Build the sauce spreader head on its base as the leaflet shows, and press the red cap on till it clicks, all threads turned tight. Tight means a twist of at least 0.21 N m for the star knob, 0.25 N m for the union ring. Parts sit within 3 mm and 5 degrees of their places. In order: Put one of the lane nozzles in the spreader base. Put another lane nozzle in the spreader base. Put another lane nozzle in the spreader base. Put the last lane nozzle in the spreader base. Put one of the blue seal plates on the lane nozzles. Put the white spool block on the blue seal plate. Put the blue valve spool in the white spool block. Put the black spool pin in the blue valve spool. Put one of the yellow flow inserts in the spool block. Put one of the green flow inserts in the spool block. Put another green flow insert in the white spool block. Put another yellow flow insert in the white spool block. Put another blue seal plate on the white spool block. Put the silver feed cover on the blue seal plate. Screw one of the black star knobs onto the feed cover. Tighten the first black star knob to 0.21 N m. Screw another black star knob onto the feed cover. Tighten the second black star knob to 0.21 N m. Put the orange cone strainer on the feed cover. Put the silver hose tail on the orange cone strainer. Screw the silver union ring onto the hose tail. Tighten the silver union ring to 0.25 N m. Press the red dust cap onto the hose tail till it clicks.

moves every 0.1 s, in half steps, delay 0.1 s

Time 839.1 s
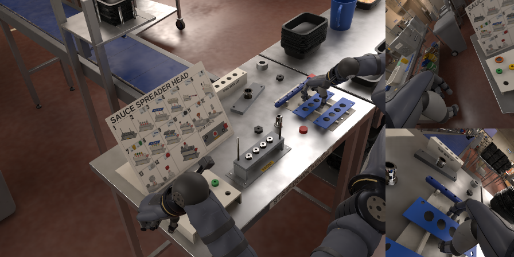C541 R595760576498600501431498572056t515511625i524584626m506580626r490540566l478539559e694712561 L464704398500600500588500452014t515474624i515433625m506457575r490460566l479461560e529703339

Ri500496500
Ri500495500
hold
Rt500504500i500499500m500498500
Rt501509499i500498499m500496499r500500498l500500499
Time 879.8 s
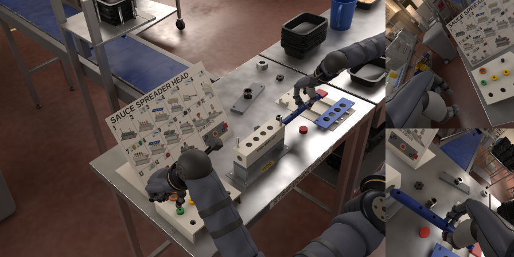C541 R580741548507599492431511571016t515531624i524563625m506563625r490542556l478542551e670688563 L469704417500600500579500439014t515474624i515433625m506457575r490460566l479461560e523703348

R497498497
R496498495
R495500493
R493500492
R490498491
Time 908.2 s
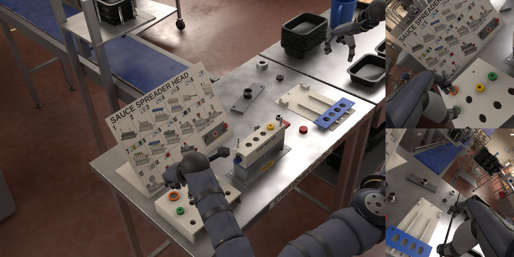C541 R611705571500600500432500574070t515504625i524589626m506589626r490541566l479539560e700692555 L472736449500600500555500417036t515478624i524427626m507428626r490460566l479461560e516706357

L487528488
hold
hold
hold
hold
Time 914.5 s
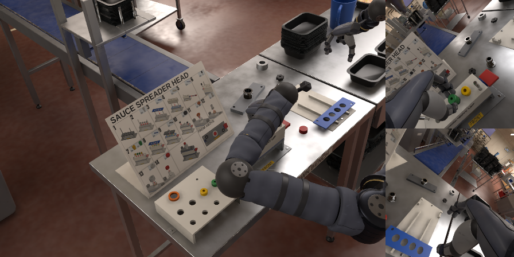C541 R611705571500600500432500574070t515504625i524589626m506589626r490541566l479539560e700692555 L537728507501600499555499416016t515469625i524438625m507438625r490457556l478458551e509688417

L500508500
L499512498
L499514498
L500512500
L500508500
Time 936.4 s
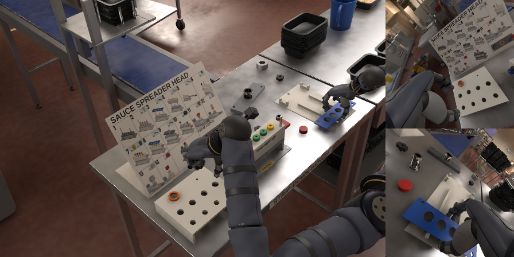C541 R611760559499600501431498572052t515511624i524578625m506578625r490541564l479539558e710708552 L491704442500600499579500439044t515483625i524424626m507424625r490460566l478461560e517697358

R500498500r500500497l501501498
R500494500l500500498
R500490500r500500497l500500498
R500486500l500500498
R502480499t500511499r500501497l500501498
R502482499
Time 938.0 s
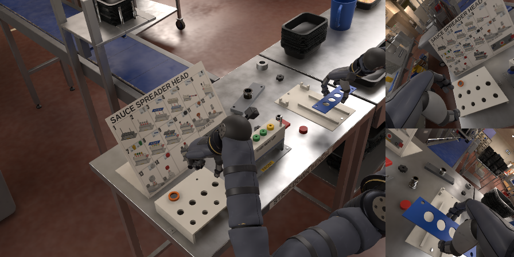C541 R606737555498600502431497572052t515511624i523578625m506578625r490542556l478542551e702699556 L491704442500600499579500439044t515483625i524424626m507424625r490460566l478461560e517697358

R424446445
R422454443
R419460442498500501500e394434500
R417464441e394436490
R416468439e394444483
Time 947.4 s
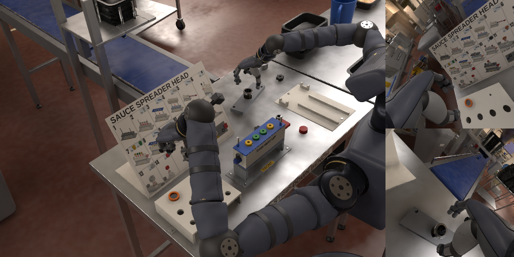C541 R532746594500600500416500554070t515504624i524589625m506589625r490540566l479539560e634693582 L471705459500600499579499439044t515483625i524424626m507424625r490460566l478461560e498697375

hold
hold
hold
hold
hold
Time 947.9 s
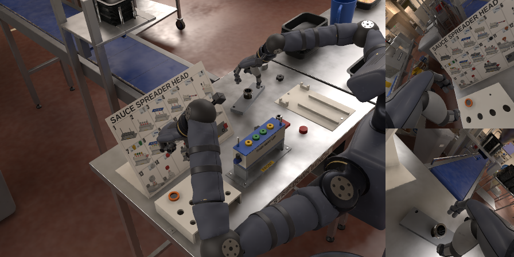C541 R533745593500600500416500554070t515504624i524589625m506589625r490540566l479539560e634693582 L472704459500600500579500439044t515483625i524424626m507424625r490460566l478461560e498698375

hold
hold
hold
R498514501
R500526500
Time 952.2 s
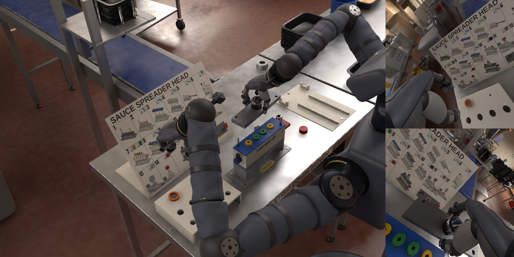C541 R533720525500600500427500569049t515515624i525579625m506579625r490543556l478542551e610667564 L472704459500600500579500439044t515483625i524424626m507424625r490460566l478461560e498697376

R502482412500506500500e453472442
R503504439500504500500e466486459
R501512468e478496476
R502506487500502500500e490498489
Re497498497
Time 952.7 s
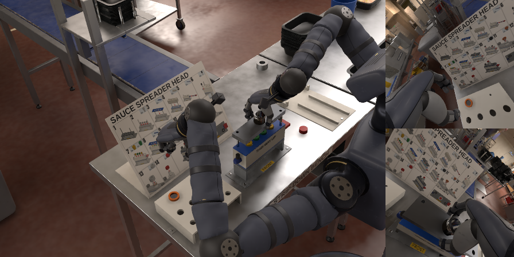C541 R533720504500600500431500572049t515515624i525579625m506579625r490543556l478542551e599661551 L472704459500600500579500439044t515483625i524424626m507424625r490460566l478461560e498698376

hold
hold
R502494499
R502494499
hold
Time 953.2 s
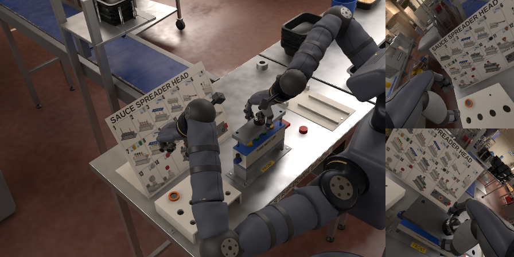C541 R533720504500600500431500573049t515515624i525579625m506579625r490543556l478542551e598661550 L472704459500600500579500439044t515483625i524424626m507424625r490460566l478461560e498697376

R504494499
R504498499498502501500
R504500501
R503498501500500500500
R501496502
R500494500
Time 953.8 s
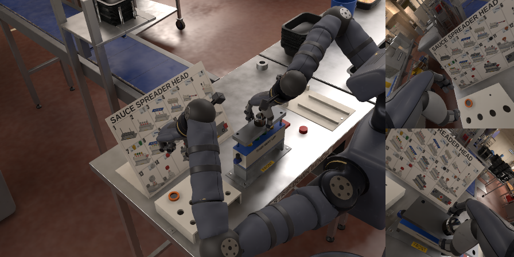C541 R534721504500600500432500573049t515515624i525579625m506579625r490543556l478542551e598662551 L472704459500600500579500439044t515483625i524424626m507424625r490460566l478461560e498697376

R501492496
hold
R503492497
R506492498
R504494501
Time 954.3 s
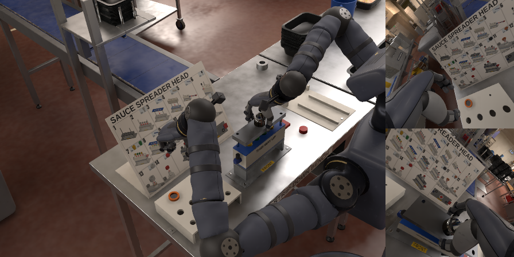C541 R533722504500600500432500573049t515515624i524579625m506579625r490543556l478542551e598662551 L472704459500600500579500439044t515483625i524424626m507424625r490460566l478461560e498697376

hold
R500496500
R499498498
R501502497
R502500499
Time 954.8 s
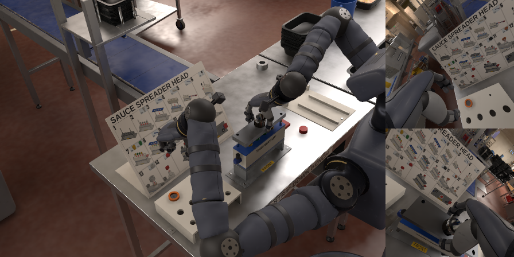C541 R534723504500600500432500573049t515515624i525579625m506579625r490543556l478542551e598663551 L472704459500600500579500439044t515483625i524424626m507424625r490460566l478461560e498697376

R502496499
hold
Rt505543485i497477495r499500500
hold
hold
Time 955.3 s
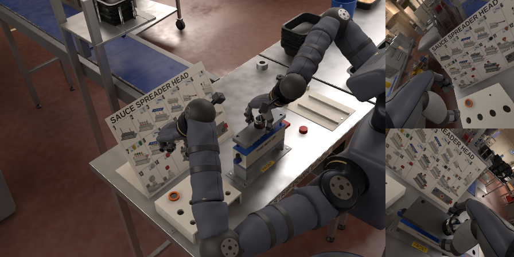C541 R534724504500600500432500573049t515515624i524579625m506579625r490543556l478542551e597663551 L472704459500600500579500439044t515483625i524424626m507424625r490460566l478461560e498697376

hold
R504490499
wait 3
R502508499
R502522499
R504524499e493506498
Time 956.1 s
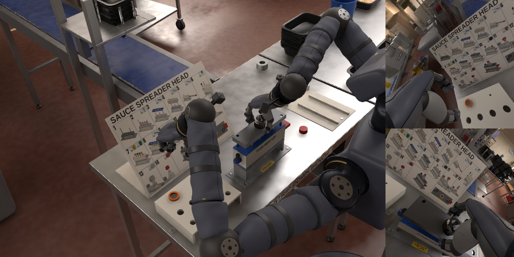C541 R534725504500600500432500573049t515515624i524579625m506579625r490543556l478542551e597663551 L472704459500600500579500439044t515483625i524424626m507424625r490460566l478461560e498697376

R501516497e495502498
R501508497e497502499
R504502499e500502500
hold
R502494499
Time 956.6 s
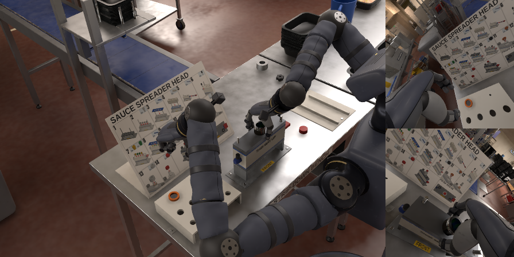C541 R534731504500600500432500573049t515515624i524579625m506580625r490543556l478542551e596665551 L472704459500600500579500439044t515483625i524424626m507424625r490460566l478461560e498698376

hold
hold
R502500499t502523496i499488499m500489498 L514508516500512500500
Rt500499500i500499500m500499500 L531520538500526500500
Rt500499500i500501500m500501500 L547532558500540500500
Rt500498500i500502500m500502500 L556538571500550500500
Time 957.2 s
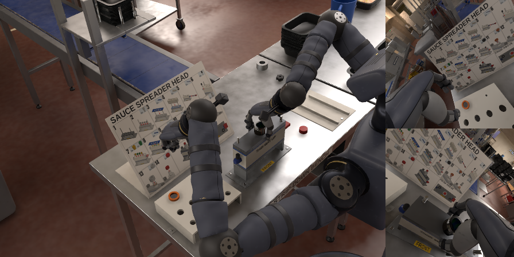C541 R534731504500600500432500573051t515514624i524580626m506580626r490543556l478542551e595665552 L475706463500600500573500432044t515483625i524424626m507424625r490460566l478461560e497698377

Rt500497500i500503500m500503500 L562540577500554500500
R502496499500498500500t500491500i500508500m500507500r500499502l500499501 L563542579500556500500
R502476499t500490500i500511500m500511500r501497503l501497503 L563542579502556499500e480500544
R503454503t500494500i500506500m500506500r500498506l500499504 L563540579502556499500e479498552
R509432512i500500499m500501500r500499504l501499503 L563540579502556499500e478500561
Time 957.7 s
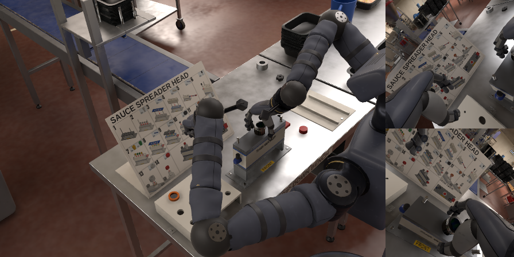C541 R534729504500600500431500573069t515505625i524589626m506589626r490541558l478541552e596665551 L491717483500600499532499405044t515483625i524424626m507424625r490460566l478461560e492698386

R518424525t500501500i500498500r500500503l501499505 L564540581502556499500e477504570
R533436550i500499500r500500502 L562540582500556500500e478506578
R549456569r500500502l500500504 L562540582500556500500
R555470582r500500502l500500502 L562540582500556500500
R559474585500502500500r500500502 L564540581502556499500
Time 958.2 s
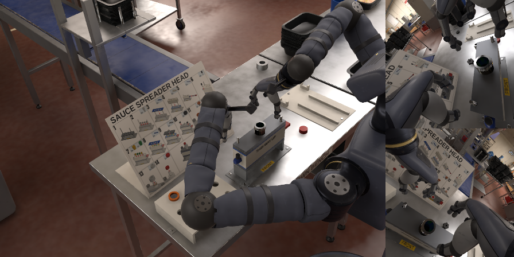C541 R541713514500600500431500573071t515504625i524590625m506590626r490540563l479539558e610660558 L508728504499600499480499402044t515483625i524424626m507424625r490460566l478461560e487699406

R558476583r500500502e594516547 L563542579502554499500
R557478581e595520540 L560542578502554499500
R558482583e594528536 L560544578500554500500
R559484585 L560546578500554500500
R559484585 L560550576500554500500e531530608
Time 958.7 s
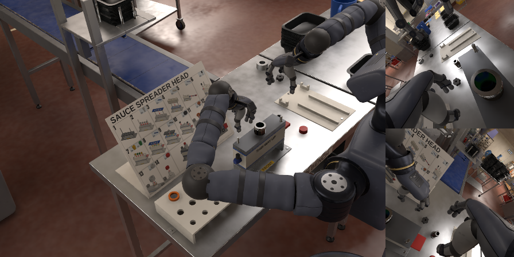C541 R556706536500600500432500573071t515504625i524590625m506590626r490540566l479539560e635666571 L524739526500600500434500424044t515483625i524424626m507424625r490460566l478461560e487706435

R559486585 L555552569502550499500e537526601
R558488583 L540550551502538499500
R558488583e579542507 L527542533500524500500
R555488582e575536502 L512524515
R557490581
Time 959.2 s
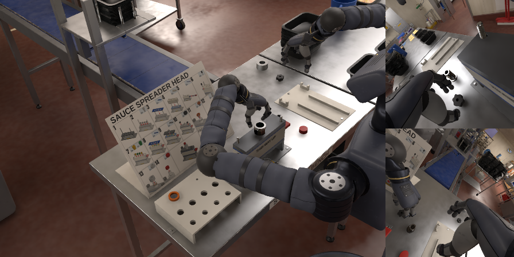C541 R572703559500600499432500573071t515504625i524590625m506590626r490540566l479539560e659678576 L537752542500600499410500455044t515483625i524424626m507424625r490460566l478461560e495713459

R558494583 L499500498503500501500
R559496585 L500498500
R559500585500502500500 L500500500500500500500
R555506580 L500500500
R542514561
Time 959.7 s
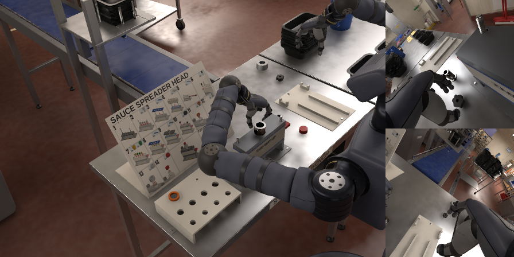C541 R588702582499600499432500573071t515504625i524590625m506590626r490540566l479539560e676690575 L537754543500600500410500457044t515483625i524424626m507424625r490460566l478461560e496714459

R528518541
R514514520
hold
hold
R499498498
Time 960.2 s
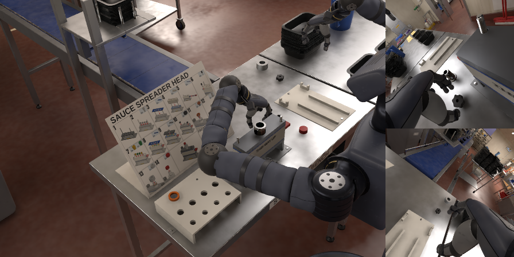C541 R595705592500600499432500574071t515504625i524590625m506590626r490540566l479539560e682696573 L537754543500600500410500456044t515483625i524424626m507424625r490460566l478461560e496714459

hold
hold
hold
R497500499
hold
hold
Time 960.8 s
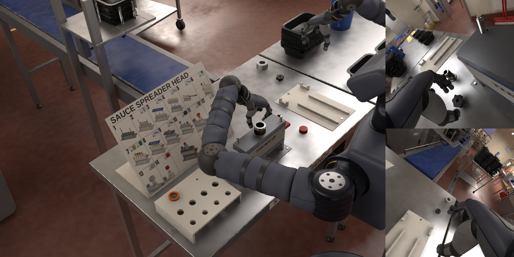C541 R595705592500600499432500574071t515504625i524590625m506590626r490540566l479539560e682696573 L537754543500600500410500456044t515483625i524424626m507424625r490460566l478461560e496714459

hold
Le499492498
Le497466497
Le499442498
Le502438499
Le506436498
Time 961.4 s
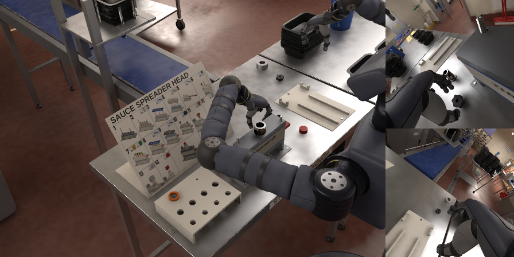C541 R594705592500600499432500574071t515504625i524590625m506590626r490540566l479539560e682695573 L537754543500600500410500457044t515483625i524424626m507424625r490460566l478461560e496707459

Le509442501
R500498500 Le513444506
Le517442505
Le519444506
hold
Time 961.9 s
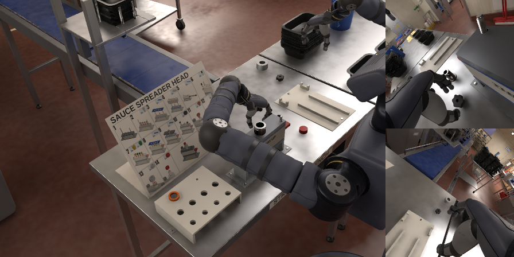C541 R594705592500600499432500574071t515504625i524590625m506590626r490540566l479539560e682696573 L537754543500600500410500456044t515483625i524424626m507424625r490460566l478461560e498691460

hold
L498500501
hold
hold
L502508499
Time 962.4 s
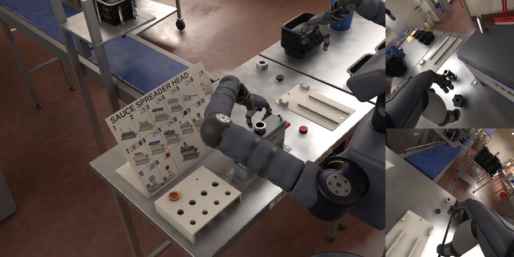C541 R594705592500600499432500574071t515504625i524590625m506590626r490540566l479539560e682696573 L537754543500600500410500456044t515483625i524424626m507424625r490460566l478461560e500687460

L501516497
L501524497500502500500e494522500
L500526500e490538502
L500526500e491534499
L500520500e494526500
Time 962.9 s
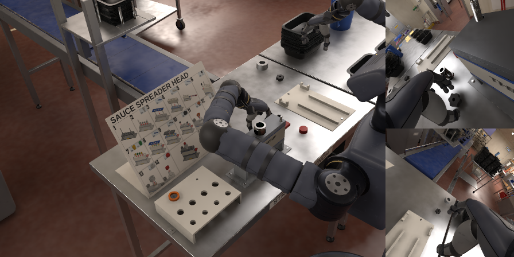C541 R594705592500600499432500574071t515504625i524590625m506590626r490540566l479539560e682695573 L537758543500600500410500457044t515483625i524424626m507424625r490460566l478461560e499692460

L500512500e497512497
hold
hold
hold
Lt500494500i500507500m500505500
hold
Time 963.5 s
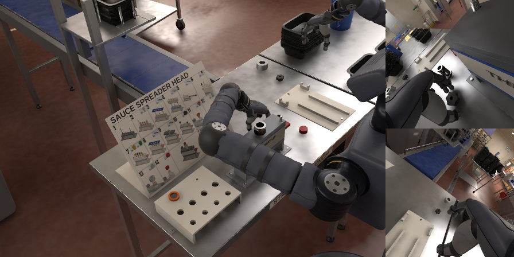C541 R594705592500600499432500574071t515504625i524590625m506590626r490540566l479539560e682696573 L537761543500600500410500457044t515483625i524424626m507424625r490460566l478461560e498695460

Lt500495500i500507500m500505500
Lt500495500i500507500m500505500
Lt500496500i500507500m500505500
Lt500495500m500505500
Lt500500499i499502499m500506500
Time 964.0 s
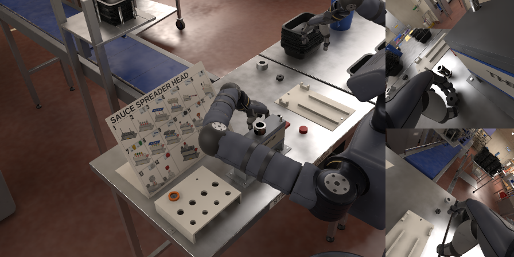C541 R594705592500600499432500574071t515504625i524590625m506590626r490540566l479539560e682696573 L537761543500600500410500457028t515477625i525434626m506432626r490460566l478461560e498695460

Lt501497500i499505499m500501500
Lt501491498i499507498m500502498r500500499l501499499
Lt501484497i499509498m500504498r500500497l501500497
Lt502481495i498510497m499506497l501500497
Lr500500497l501500497
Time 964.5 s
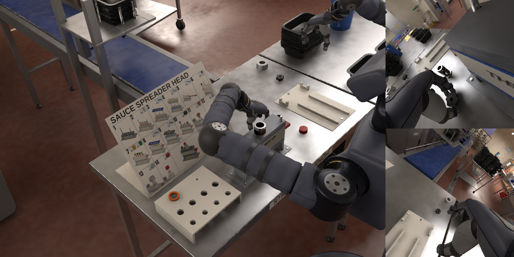C541 R594705592500600499432500574071t515504625i524590625m506590626r490540566l479539560e682696573 L537761543500600500410500457026t514476625i524435626m507434625r490460564l479461558e498695460

L498488501500496500500t502483496r500500497l501499497
L492468503500490500500t502484496m500506498
L482446496500470500500i499511497r500500497l500500498
L468430477500442500500l500500498e488422432
L463422456500420500500r500499497l500500498e497388405
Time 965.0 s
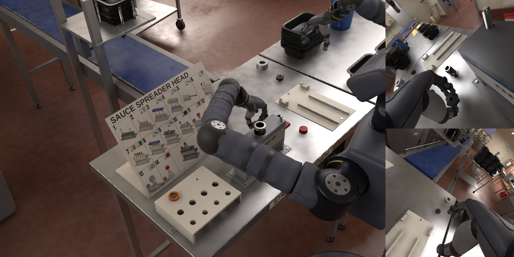C541 R594705592500600499432500574071t515504625i524590625m506590626r490540566l479539560e682696573 L534753542500600500418500443026t514476624i524435626m506434625r490460560l479461554e497691457

L464422443500410500500e521366399
L466428436500408500500r500499498l500499499e552356404
L468432435500408500500e589348418
L472440440500414500500e619358440
L476450445500426500500r500499499l500499499e628382460
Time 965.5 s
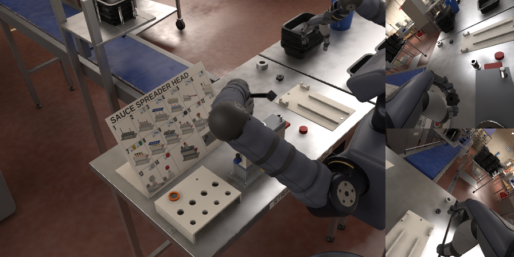C541 R594705592500600499432500574071t515504625i524590625m506590626r490540566l479539560e682696573 L525734526500600500486500401026t514475624i525435626m506434625r490459557l478459552e507656433

L477458449500434500500e605420466
L476460447498434501500e572452459
L474460441498428501500e553470453
L474460435498422501500e549476452
L477460425498416501500e545480454
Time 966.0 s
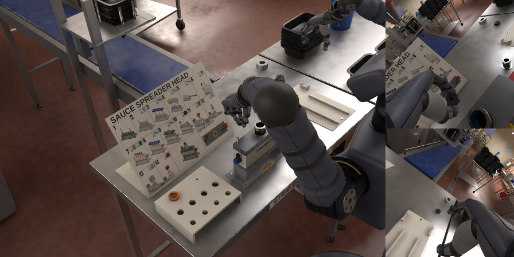C541 R594705592500600499432500574071t515504625i524590625m506590626r490540566l479539560e682696573 L519724513501600500543500410026t514475624i525435626m506434625r490458556l478459551e531636420

L479466420498414501500e524492455
L488484432498434501500e497504463
L495502451498462501500e483510476
L497508474498482501500e481508488
L500504487498492501500e484508497
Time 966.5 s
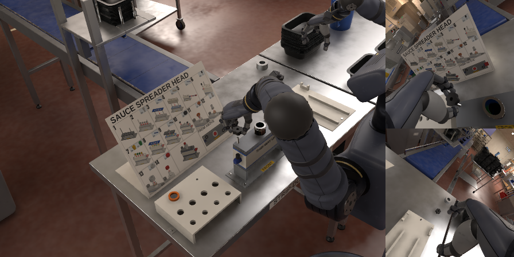C541 R594705592500600499432500574071t515504625i524590625m506590626r490540566l479539560e682696573 L515718494500600501588500453026t514476624i525435626m506434625r490458556l478459551e535635409

hold
L502500499
hold
hold
L498504501e490504502
L499506498e483508500
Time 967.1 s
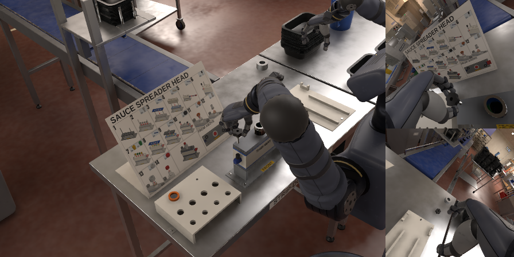C541 R594705592500600499432500574071t515504625i524590625m506590626r490540566l479539560e682696573 L515718493500600500589500455026t514476624i525435626m506434625r490458556l478459551e533636408

L499506498e480510499
L500504500e481510501
L500506500e482510502
L500506500e481510501
L500508500e481512501
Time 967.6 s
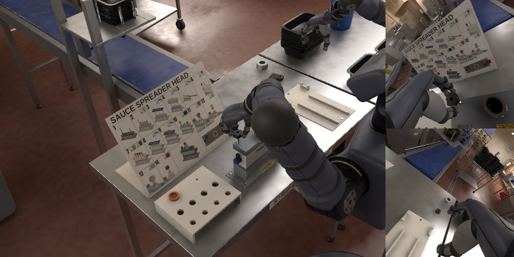C541 R594705592500600499432500574071t515504625i524590625m506590626r490540566l479539560e682695573 L515720493500600500589500455026t514475624i525435626m506434625r490458556l478459551e528638408

L500508500t503484496m500505498r499499499e482512502
L499510498e482512502
L500512500e481510505
L500512500e481512505
L500510500e482512504
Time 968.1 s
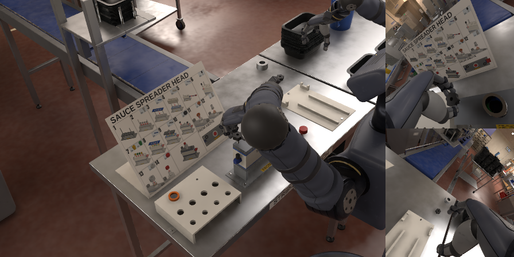C541 R594705592500600499432500574071t515504625i524590625m506590626r490540566l479539560e682695573 L515722493500600500589500455026t514476624i525435626m506434625r490457556l478459551e523641409

L500508500e482512502
L500508500e484512502
Le490508502
hold
hold
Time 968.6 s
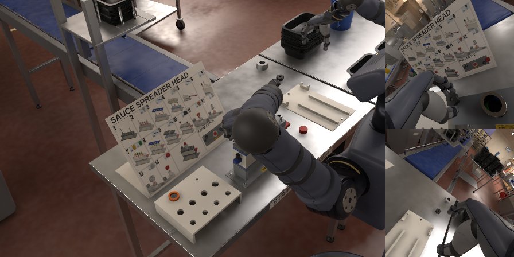C541 R594705592500600499432500574071t515504625i524590625m506590626r490540566l479539560e682696573 L515724493500600500589500455026t514476624i525436626m506434625r490457556l478459551e519644409

hold
L500502500499524498500t504476493i497514495m500508497e459538475
L501502502499554498500t504472491i497516494m500510496e418584449
L500502500500578500500m500511496e401622432
L499500498500594500500e417628430
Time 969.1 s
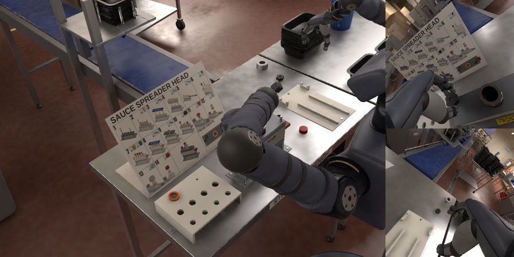C541 R594705592500600499432500574071t515504625i524590625m506590626r490540566l479539560e682696573 L515725494500600500575499433025t514475624i525436626m506435625r490457556l478459551e511652404

L500500500500598500500
L501500502502596499500e461592459
L501500502502594499500e462594482
L501500502502594499500t503475492i497515495m499509497e462592506
L501500502502596499500t504474492e464584524
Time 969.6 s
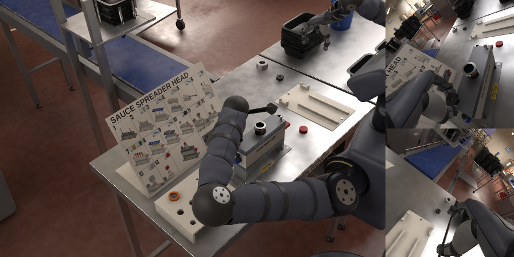C541 R594705592500600500432500574071t515504625i524590625m506590626r490540566l479539560e682696573 L515724493500600499497499400025t515475624i525436626m507435625r490457556l478459551e495680392

L500502500500602500500t504472491i497516495m499510497
L500502500500608500500t503472491
L503500501500612500500m500510496
L503502501499614498500
L502502499497614499500
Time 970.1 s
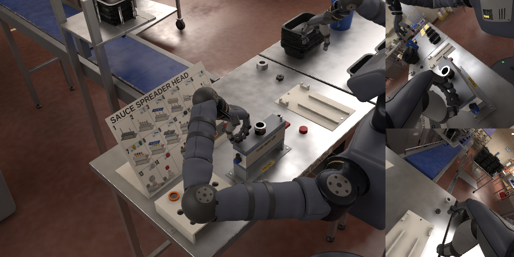C541 R594705592500600500432500574071t515504625i524590625m506590626r490540566l479539560e682696573 L515724493500600500416500446025t516475624i525436626m506435625r490457556l478459551e488694405

L502500499498614501500e497500603
L502500499498614501500e507488600
L502500499498612501500
L502500499499602503500e517476581
L503500501499594503500e531424555
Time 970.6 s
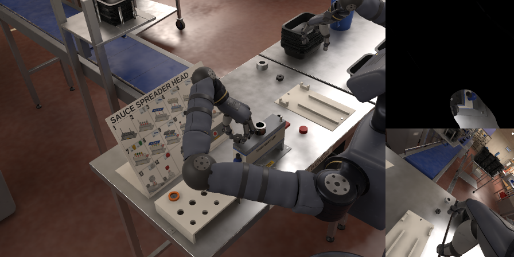C541 R594705592500600500432500574071t515504625i524590625m506590626r490540566l479539560e682696573 L515725493501600500407501536025t515475624i525436626m506435625r490457556l478459551e487695431

L502500499499594503500e549376542
L502500499499602503500e566366540
L501500497499598503500e565392534
L499500498499582503500e549432523
L499500498499558503500e530462512
